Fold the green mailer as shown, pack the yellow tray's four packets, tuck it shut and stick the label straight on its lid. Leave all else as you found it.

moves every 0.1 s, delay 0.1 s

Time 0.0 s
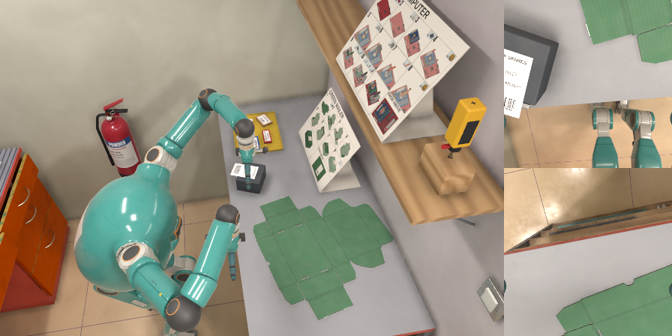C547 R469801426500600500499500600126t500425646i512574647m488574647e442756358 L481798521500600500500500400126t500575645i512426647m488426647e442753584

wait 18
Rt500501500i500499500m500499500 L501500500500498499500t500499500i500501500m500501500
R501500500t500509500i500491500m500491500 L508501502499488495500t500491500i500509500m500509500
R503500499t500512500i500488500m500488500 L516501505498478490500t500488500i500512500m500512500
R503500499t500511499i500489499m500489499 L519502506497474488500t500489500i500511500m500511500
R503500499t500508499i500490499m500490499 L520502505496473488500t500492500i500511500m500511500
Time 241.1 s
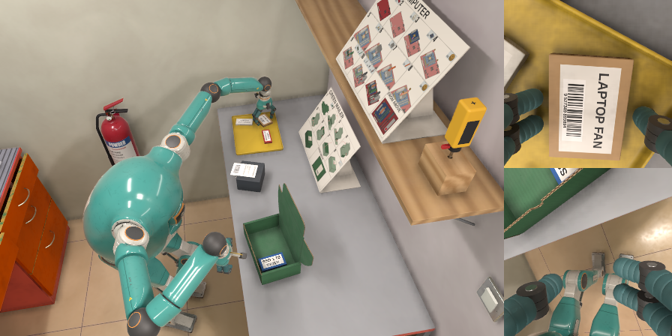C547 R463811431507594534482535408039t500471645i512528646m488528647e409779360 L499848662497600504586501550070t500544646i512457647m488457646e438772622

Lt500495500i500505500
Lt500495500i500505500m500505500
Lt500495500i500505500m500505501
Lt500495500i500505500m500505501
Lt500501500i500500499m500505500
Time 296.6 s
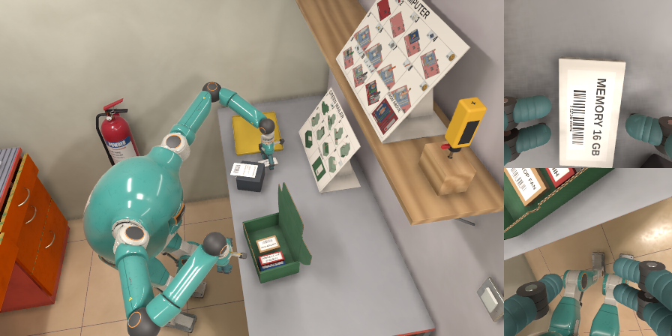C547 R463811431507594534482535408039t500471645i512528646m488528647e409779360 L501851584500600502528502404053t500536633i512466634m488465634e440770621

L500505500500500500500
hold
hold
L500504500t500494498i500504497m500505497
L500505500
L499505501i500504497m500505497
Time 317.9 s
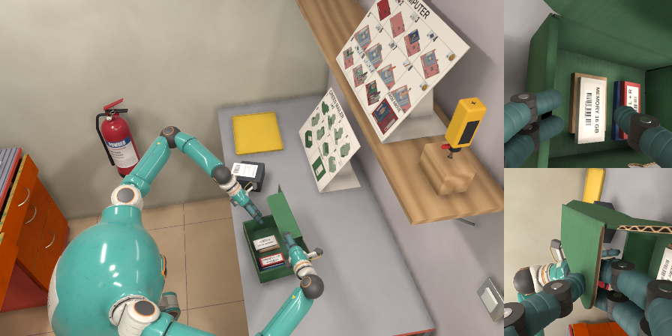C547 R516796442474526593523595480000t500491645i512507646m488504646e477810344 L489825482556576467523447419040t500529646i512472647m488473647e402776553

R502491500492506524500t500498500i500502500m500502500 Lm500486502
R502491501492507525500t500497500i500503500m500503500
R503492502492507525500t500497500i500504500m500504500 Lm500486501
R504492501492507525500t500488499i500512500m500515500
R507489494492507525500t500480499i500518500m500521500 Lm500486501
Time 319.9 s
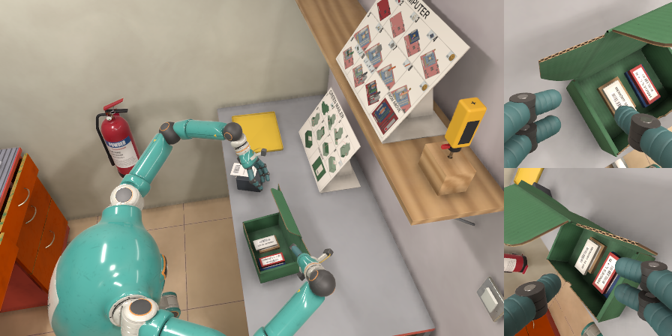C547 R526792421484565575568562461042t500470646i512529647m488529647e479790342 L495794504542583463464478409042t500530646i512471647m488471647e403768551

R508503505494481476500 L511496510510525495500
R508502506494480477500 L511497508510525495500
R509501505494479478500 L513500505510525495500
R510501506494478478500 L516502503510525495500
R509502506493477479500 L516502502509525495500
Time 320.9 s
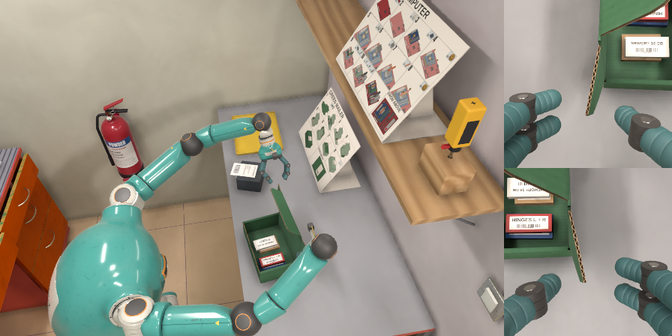C547 R536794426496589546595488530042t500470646i512529647m488529647e482777362 L510795508522589460404512475042t500530646i512471647m488471647e426769534

hold
R500499500500500500500
hold
hold
R495510505500501501500t500505500i500496500m500496500 L501510496500500502500t500496500i500504500m500504500
R491520511499501503500t500506500i500495500m500495500 L502520492499500503500t500495500i500505500m500505500
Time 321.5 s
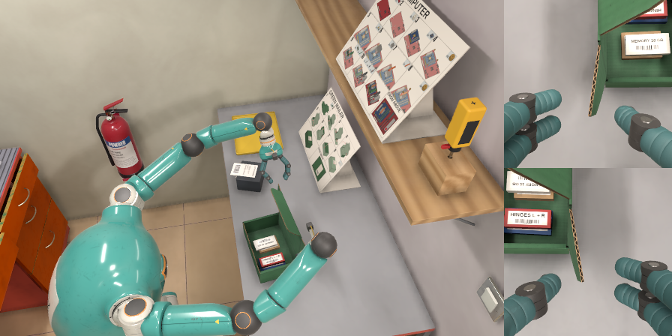C547 R536794425497589546594487532042t500470646i512529647m488529647e482777363 L510795508522589460404513477042t500530646i512471647m488471647e427769533

R492525512499501503500t500506500i500495500m500495500 L502525489t500495500i500505500m500505500
R494522511t500506500i500495500m500495500 L502522489t500495500i500505500m500505500
R496513506t500506500i500495500m500495500 L500513494t500495500i500505500m500505500
R498505502t500506500i500495500m500495500 L500504498t500495500i500505500m500505500
Rt500506500i500495500m500495500 Lt500495500i500505500m500505500
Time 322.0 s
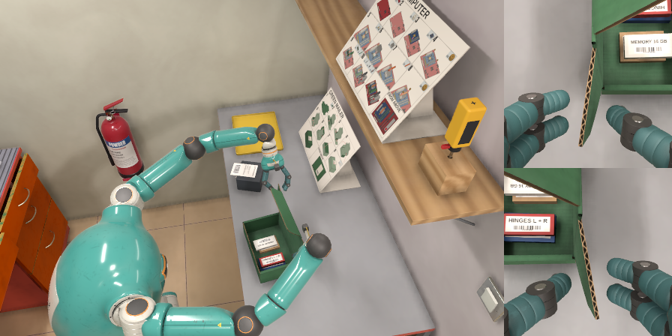C547 R532804431495589545595491531027t500478646i512523647m488522647e483784362 L511805504519589459403510477029t500523646i512478647m488477647e428774534

Rt500506500i500495500m500495500 Lt500495500i500505500m500505500
Rt500506500i500495500m500495500 Lt500495500i500505500m500505500
Rt500506500i500495500m500495500 Lt500495500i500505500m500505500
Rt500506500i500495500m500495500 Lt500495500i500505500m500505500
Rt500506500i500495500m500495500 Lt500495500i500505500m500505500
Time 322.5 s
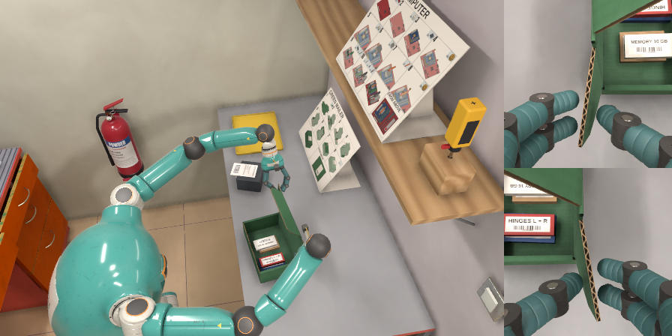C547 R532805431495589545595490531009t500488646i512515647m488514647e483784362 L511805504519589459403510476012t500515646i512486647m488485647e428774534

Rt500505500i500495500m500495500 Lt500495500i500505500m500505500
R499500499500502500500t500501500i500495500m500497500 L499500500500498501500t500495500i500505500m500505500
R496499498499513502500t500500499i500495500m500499499 L495500499500487503500t500495500i500505500m500505500
R492499497498525504500t500503499i500499500m500497499 L492499497499475505500t500496498i500503498m500503498
R488499497498530506500t500512494i500495497m500491496 L489499496498470506500t500488494i500508496m500510495e482491514
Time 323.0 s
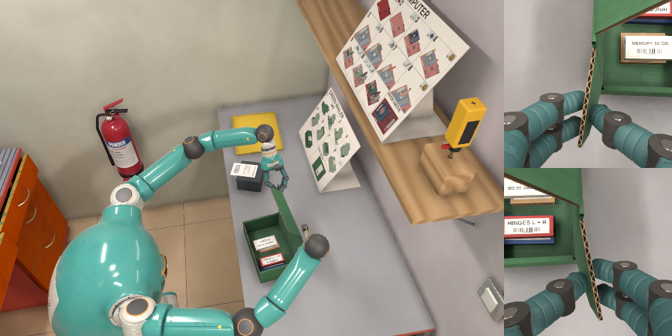C547 R532804431497589545597492523001t500492646i512508647m488511647e483784360 L510805504521590461405508469000t500509646i512492647m488490647e426774535

R487499498499530507500t500520490i500490494m500484493 L488500495498470506500t500481488i500513493m500517491
R487499499499530506500t500523487i500485492m500479491 L489499493497470505500t500479487i500513493m500520490
R487498501499531505500m500479491 L490498492497469504500t500480489i500513494
R487499502500531503500 L490499490498469503500
R487499504500531501500 L491499489500469501500
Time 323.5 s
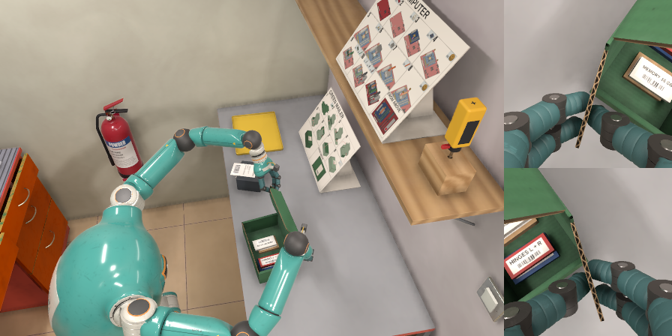C547 R526804430511591540596501472000t500494645i512507646m488511647e481785351 L505805501530591471433499426000t500507644i512494645m488490647e418769542

R487499506499531500500 L493499488500469501500
R488499508499531500500 L495499487500469501500
R489499510499532500500 L497500486501468500500
R490499511500531500500 L498499485501468500500
R491499513500531500500 L499499485501468501500
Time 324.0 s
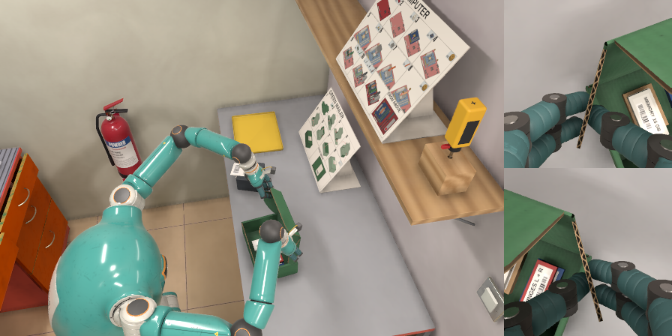C547 R519804433532592524559501419000t500495645i512507646m488511647e482782354 L501805495540592496491499400000t500507645i512494646m488490646e417764541

R492499513499531500500e500479526 L501500486501469501500e518486478
R494500514499531500500e497468526 L503500486501469500500e520488475
R495500513500529498500e495469525 L503500487501470498500e513495484
R494505507503517491500e497485507 L499506491502482491500e507499492
R493508501506505483500 L495509495505495484500e493500507
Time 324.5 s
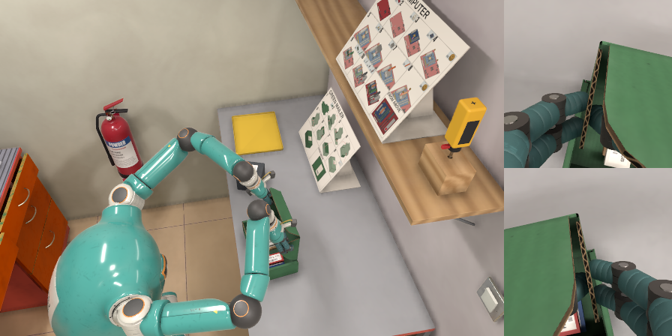C547 R516804439541591501505499400000t500495645i512507646m488510647e481771367 L501805488536591520548501412000t500507645i512494646m488491646e427759529

R491513497506500480500 L492513497507501480500e490506513
R493514498506498479500 L494516498506502480500e491507513
R496518499506498479500 L496519499506502480500
R498520499506498480500 L497521500507502480500
R499523499506498480500 L499524500507502480500
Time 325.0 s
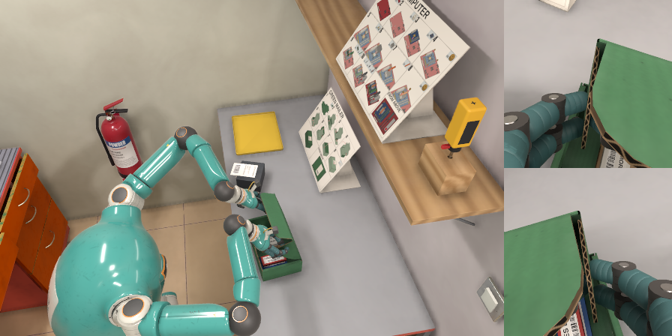C547 R512810438571570508504508400000t500495645i512508646m488510647e481774360 L498810487565570529549491413000t500507645i512493646m488492646e423761534

R500524500506498479500 L501525500507502480500
R502525501506498479500 L503525501508502480500
R503524501505498481500e502520504 L504524501507502481500
R503516501503499488500e501510505 L503516500504501488500
R502507501 Li500515493m500517493
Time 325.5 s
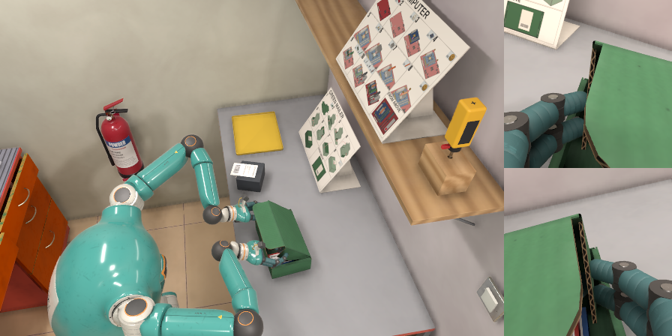C547 R512821438591537517512515402000t500495645i512508646m488510647e483785360 L498821487587537533541485410000t500507645i512493646m488492646e427774535

L501501500501500500500
L501501500
Rt500516492i500488495m500486494
Rt500506497i500496498m500495498
Rt500499500i500501500m500501500
Rt500498500i500502500m500502500
Rt500497500i500503500m500503500
Rt500496500i500503500m500503500
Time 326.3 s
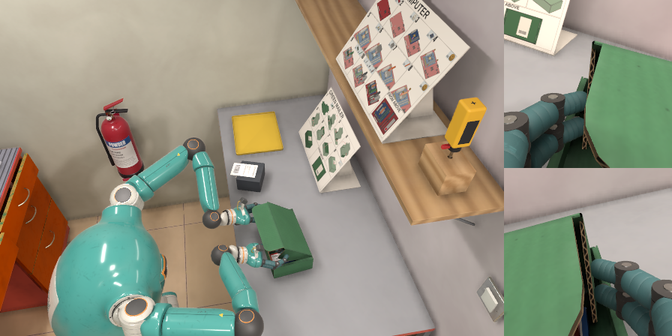C547 R512822439593533517513516402000t500493646i512510646m488511647e483785360 L498823487588533534540484410000t500507645i512493646m488492646e428776534

Rt500488500i500511500m500509499
Ri500512500m500509499
Ri500507500m500507499
Ri500500501m500504499
R497499498499499500500i500497500m500499500
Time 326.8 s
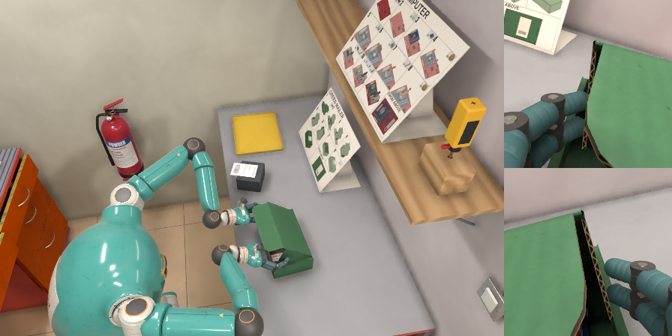C547 R513822439593533517513515402024t500481646i512522646m488523647e483786361 L498822487588533534540484410000t500507645i512493646m488492646e428776534

R478498491494495500500m500496500e499483497
R462497481488491501500i500499500e498481490
R475497467487491507500m500497500e493480465
R498497457488493515500
R512494457488496522500
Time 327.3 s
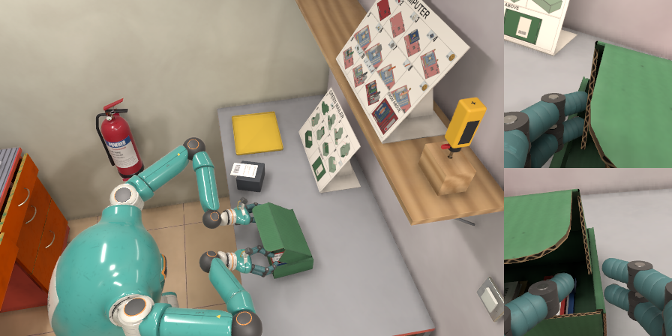C547 R502821431589540522523502403022t500480646i512519647m488520646e481779353 L498823487588533534540485410000t500507645i512493646m488492646e428776534

R517490464488498526500
R520486473490499529500
R518482483492500529500
R503470501497500523500
R488461519503499518500
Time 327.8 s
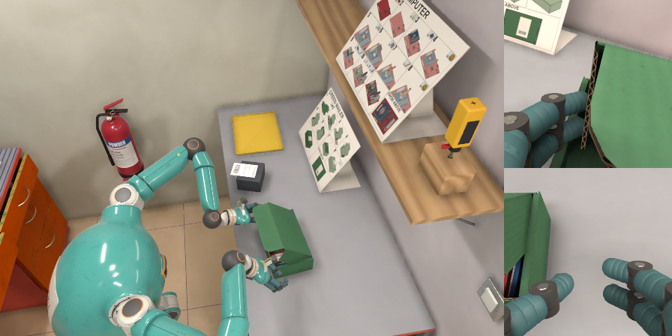C547 R509816413558580515528498404022t500480646i512519647m488519646e470765330 L498823487588533534540485410000t500507645i512493646m488492646e428776534

R483465532505498515500e504482523 Lm500518491
R486474540505499514500
R488484547505499514500
R488491551505499515500
R484497552505499515500
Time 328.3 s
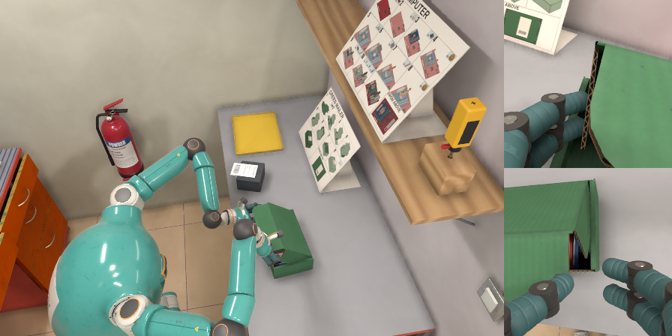C547 R502800429534591523528513405022t500480646i512519647m488519646e473757345 L498823487588533534540485410000t500507645i512493646m488492646e428776534

R479501549505499514500
R478505545505499513500
R481508537504499510500e503504528
R489514522503500506500
R497518506501500502500
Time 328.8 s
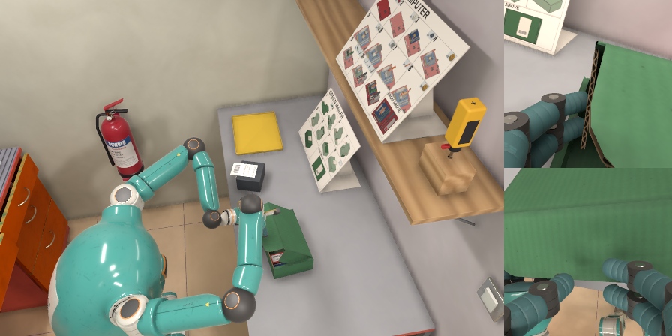C547 R492800456509594532525529408022t500480646i512519647m488519646e478760366 L498823487588533534540485410000t500507645i512493646m488492646e428776534

R500514499
hold
hold
Li500513494
Lt500485492i500510496m500514494
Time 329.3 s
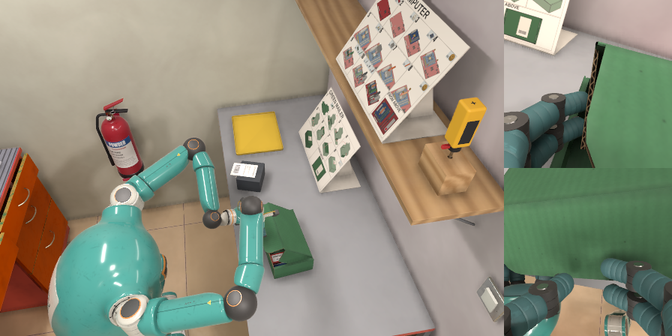C547 R490805459506594533524531408021t500480646i512518646m488519646e479762367 L498823487588533534540485410000t500507645i512493646m488492646e428776534

Lt500495498i500504499m500505498
Ri500502501 Lt500501500i500499500m500499500
Lt500502500i500498500m500498500
Lt500503500i500497500m500497500
Lt500504500i500496500m500497500
Ri500503500 Lt500511500i500488500m500490499
Lm500490499
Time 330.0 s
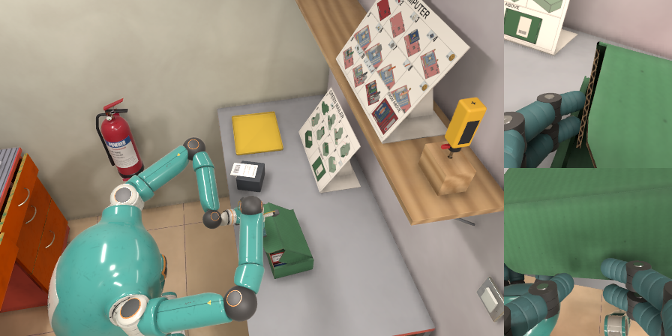C547 R490805459506594533524531408021t500480646i512518647m488519646e479762367 L498823487588533534540485410006t500511645i512490646m488487647e428776534

Li500493500m500491499
Ri500502501 Lt500503500m500497499
Ri500502501 Lm500501500
hold
Lm500502500
Ri500502501 Lm500502500
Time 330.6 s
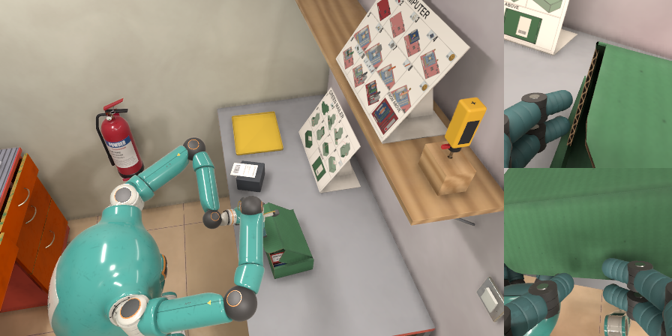C547 R490805459506594533524531408022t500480646i512519646m488519646e479762367 L498823487588533534540485410024t500521645i512480646m488479646e428776534

hold
L496500499501501501500t500505500i500495500m500496500
L477499496506508504500t500514500i500487500m500487500
Re500500500 L459497496510515508500t500521500i500479500m500479500e477482517
L464497516507512515500t500518500i500482500m500482500e459473528
L478496537501507521500e440472535
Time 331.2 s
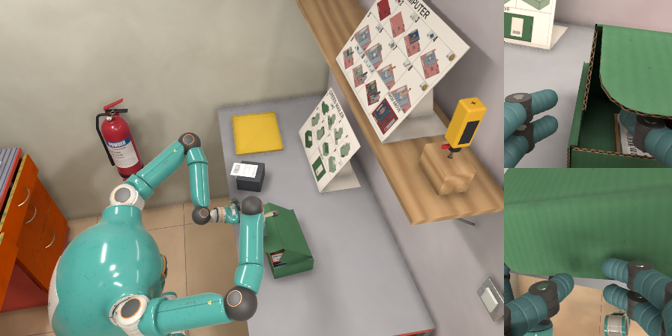C547 R490805459506594533524531408022t500480646i512519647m488519646e479762367 L487822486589538524528497404055t500537646i512465647m488465646e423772538

L489493543497503525500t500504500m500495500e438473530
L496490538495501527500e454476515
L504486531493500528500e474479504
L511485525491501527500e491483497
L528490518490508516500
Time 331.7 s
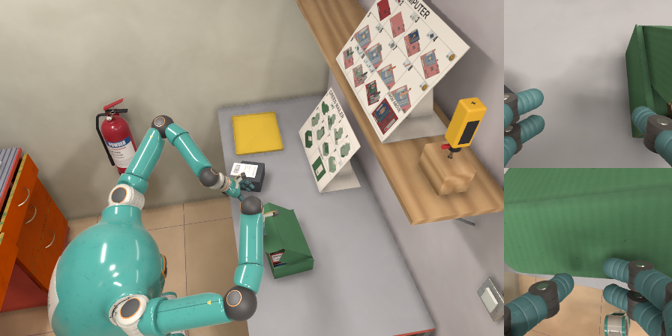C547 R490805459506594533524531408022t500480646i512520647m488519646e479762367 L484818507562577517523503403069t500544646i512457646m488457646e398759550

Ri500500501 L545496513489514505500
L553498513489516499500
L553498511489516497500
Ri500500499 L547501499489516496500
L540504483489516495500
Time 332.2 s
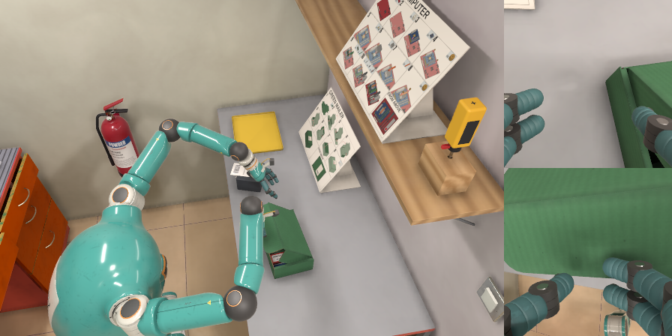C547 R490805459506594533524531408022t500480646i512520648m488519646e479762367 L509815512556582485497483401069t500544646i512457646m488457646e405762548

Ri500500499 L533507468490516495500
L528509458489516495500
L526510453489516494500e529525484
L526511453489515494500e528527481
L526510453488515494500e531532476
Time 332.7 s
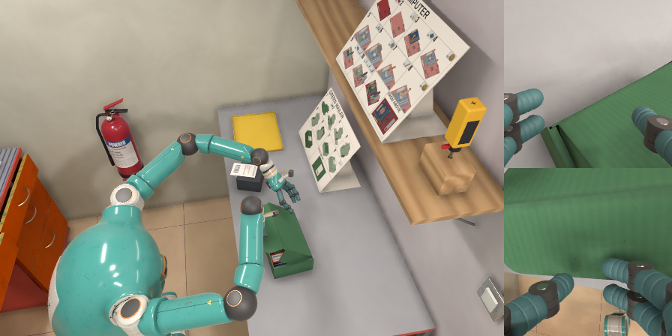C547 R490805459506594533524531408022t500480646i512519646m488519646e479762367 L526819490553570452466465413069t500544646i512457646m488457646e421775540

R500501500i500500501 L524511455489515494500
R499509500 L514513464492514498500
R498517499 L502515475495513503500
R498520499 L493512482497511504500
R499519499 L489510485498509503500
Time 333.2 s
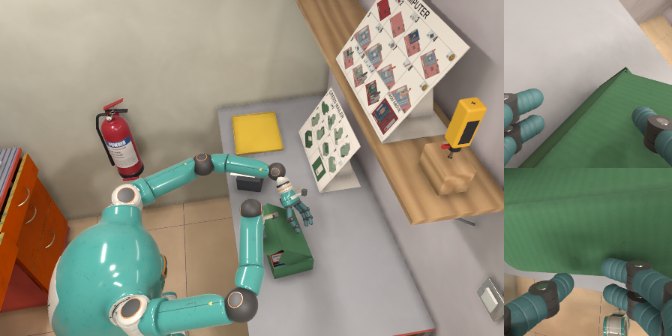C547 R490809459506594533524531408022t500480646i512518647m488519646e479763366 L533824471540559430446453430069t500544646i512457646m488457646e436789526

R499512499 L493505492499505501500
Ri500502501
Ri500503501
hold
R501502500 L500500500
R504505501501501499500i500504501
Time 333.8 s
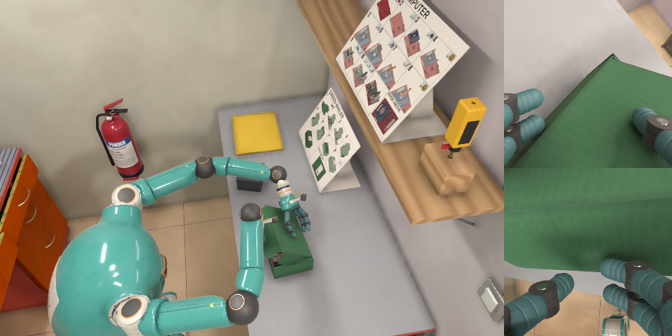C547 R489814459506594533524531408021t500480646i512517646m488519646e480766365 L529827467532559426441451436069t500544646i512457646m488457646e437792524

R508509502501501498500
R511511503500501498500 L500501499t500501500
R511511503500501498500i500505501 L500501499500501500500
R511511503501501497500
R511511503501501496500i500505501 L500501499501501499500
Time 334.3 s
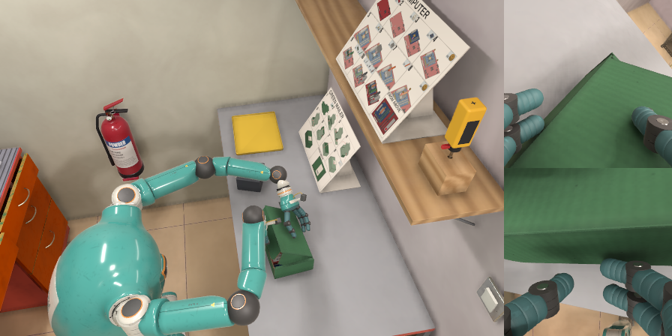C547 R493818460509594533524531408021t500480646i512518646m488519646e481768366 L529827467532559426441451436070t500544646i512457646m488457646e437792524

R507512501501501498500 L499502500502503496500
R501514500i500506502 L497502500503506493500
R498514499 L496503500504507492500
R497513499 L496504501504507492500
R495507498 L496505501504507492500
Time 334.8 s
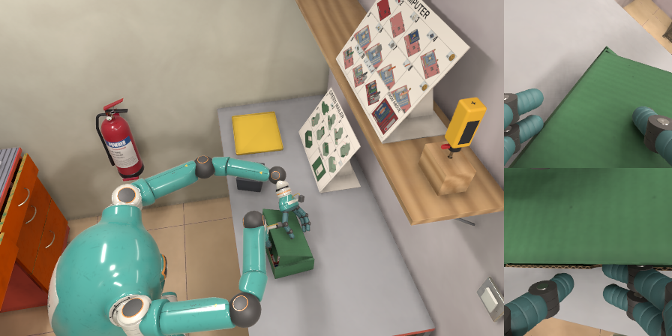C547 R495824460512593534523531408022t500480646i512519647m488519646e481771366 L528827467532559426432459439070t500544646i512457646m488456646e436792525

R493499497500500501500 L496505501505507491500
R493493497499499502500 L495506501505508491500
R493491498499499502500i500501500 L495506502505508491500
R495494500i500497499
Ri500496499 L499504502502502498500t500499500
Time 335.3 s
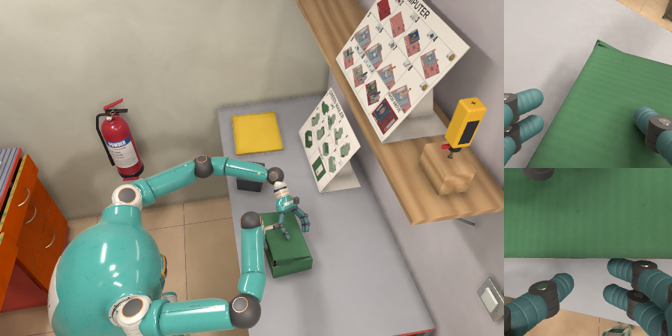C547 R491824459510594534523531408024t500480646i512523648m488519646e481771365 L526829467532558425419476447071t500545646i512457646m488457646e435794527

L500503501501501499500
Lt500498500
hold
hold
R505489502499498505500 L498503502501501499500
R511480505497497509500 L497504502502502497500t500497500
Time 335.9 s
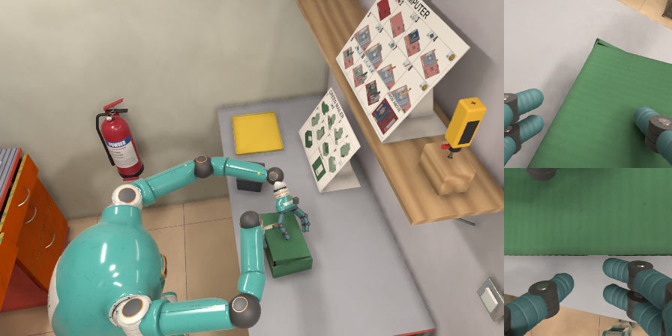C547 R491824459510594534523531408022t500480646i512520647m488519646e481770365 L526829467532558425418477447071t500545646i512457646m488457646e434795527

R520486508497497510500 L497504503503503496500
R526500509497497510500 L497504504502503497500
R520518505498498507500
R508529502500499502500
R502525500 L499502501
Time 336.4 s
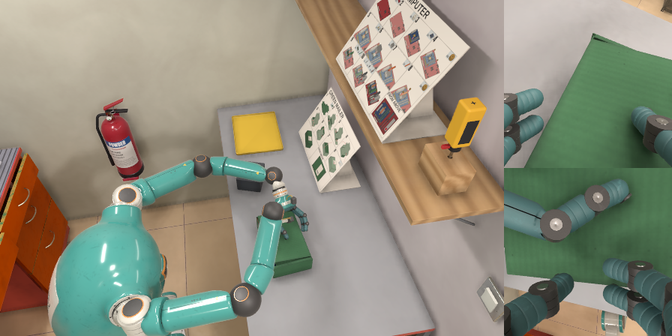C547 R500821462492595530523531408022t500480646i512520647m488519646e482774374 L525829468532558425415482450069t500543646i512457646m488457646e433795529

R500520500m500503502 L500500500501500499500t500501500
R499519502m500506504 L501501501
Ri500506503m500509506
Ri500508504m500512507
Ri500509505m500514508
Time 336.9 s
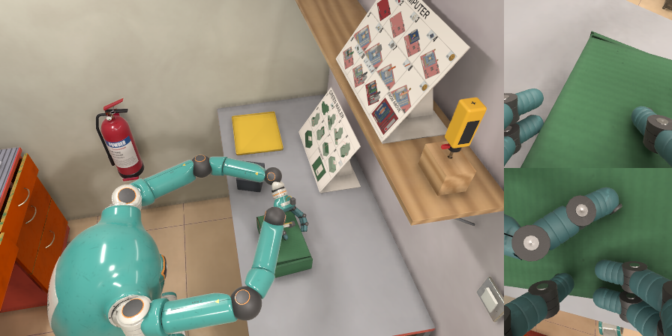C547 R501825461493595530524531408015t500480646i512514644m488511642e482776373 L524830468532559426415483450070t500543645i512457646m488456646e433795529

Ri500510505m500516508 Lt500501500
Ri500511505m500517508
Ri500512505m500519508 L502502502m500501500
Ri500512505m500520508 L503502503
Ri500513505m500521508
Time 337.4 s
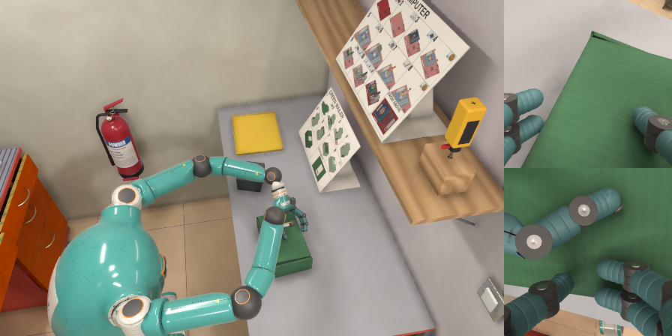C547 R501825461492595530524531408017t500480646i512515645m488513644e482776374 L524830468532559426415483450071t500545645i512457646m488457646e433795529

Ri500513505m500522508
Ri500514505m500523508
Rm500524508
R499516502i500514504m500525507 L501499502t500499500
R499505502i500514504m500526507e500498501 L501494506
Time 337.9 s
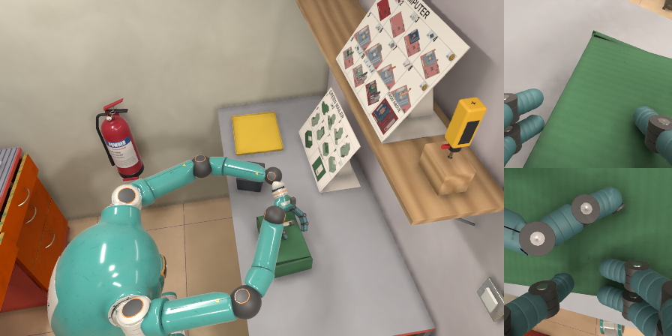C547 R501824462492595531524532408019t500480646i512517647m488515645e482775374 L525830468532559426415483450071t500545645i512457646m488457646e433795529

R499494501i500514503e499492500 L502488509e499491502
R500485499m500524505 L501484509
R500481498i500501499 L501485506
R499488499i500492497m500495498
R500496501i500490497m500484496
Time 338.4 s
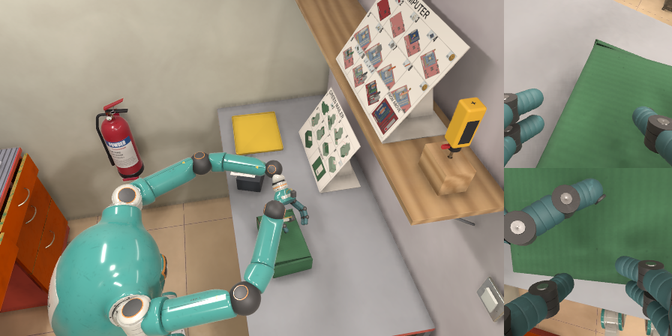C547 R500818462492595530524531408037t500480646i512530650m488539652e481771375 L525824472532559426415483450070t500544645i512457646m488457646e433792530

Ri500492498m500482495 L500500500
hold
Rm500494498
hold
L499500499
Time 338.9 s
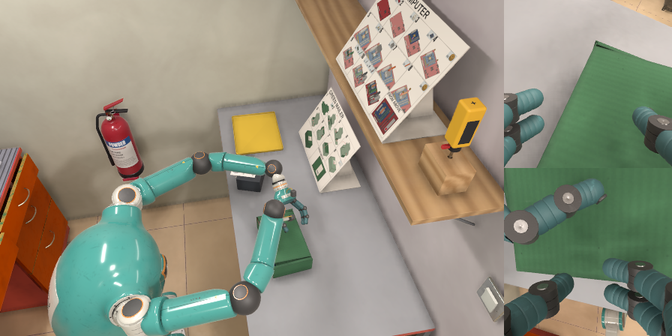C547 R500817462492595530524531408022t500480646i512519647m488520647e481771375 L525824472532559426415483450070t500544645i512457646m488457646e433791530

hold
hold
R500500498501500500500t500499500i500501500m500501500 L499500501499499500500t500501500i500499500m500499500
R501500490505498499500t500491500i500509500m500509500 L494496509497497502500t500509500i500491500m500491500
R502499481510496497500t500482500i500517500m500517500 L489491519495496503500t500510500i500490500m500490500
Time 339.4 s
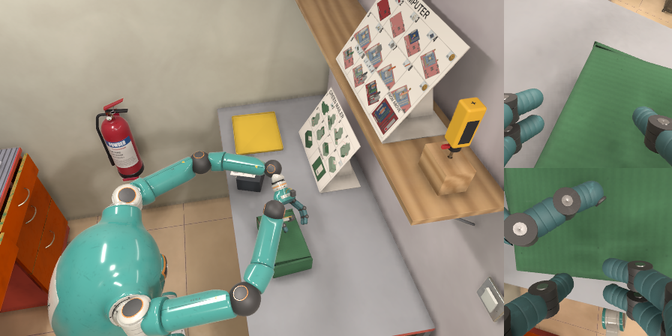C547 R500817461492595532524533409023t500479646i512520647m488520647e481771374 L524823473533558426416482449071t500545646i512457646m488457646e432791530

R502498476513495496500t500476500i500524500m500524500 L487489523494495504500
R501498476514494497500t500474500i500526500m500526500 L487490522493495504500
R501499477513494497500 L487490522493495504500
R502499477513495496500 L486490523493494504500
R502498476513496496500 L485490522493495503500
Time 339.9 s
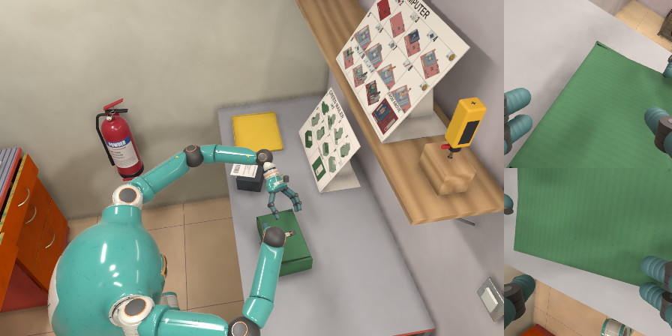C547 R501816449495585553536551422086t500447646i512551647m488551647e480776351 L518817485536552423423470444089t500554646i512448646m488448646e423791540

R502499476513496495500 L484493520493495504500
R502500477513495495500 L481499516493495504500
R502502477513495496500 L477506513493495504500e474502517
R501506478513496495500 L475509511493496504500e472502516
R501510479513497494500 L474510510493496504500e471503515
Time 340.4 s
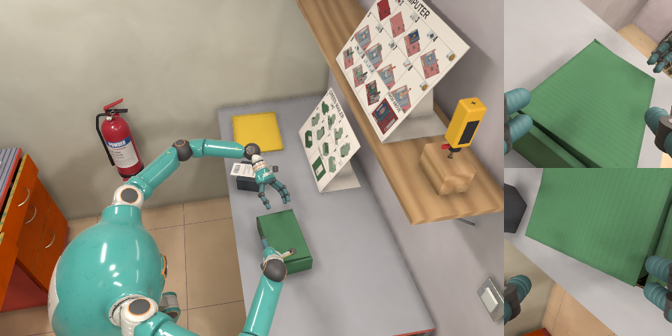C547 R502815437498569572547564440090t500446646i512553647m488553647e473782329 L507816495540545420432457441090t500554646i512448646m488447646e411792550

R501512480512497495500 L474510510493496504500
R501511480512497495500 L475509510492496504500
R501512481513497494500 L478513504492496504500
R501514484513497493500e484514481 L480518496493496504500
R500518493513497493500e489519488 L482520491493496504500
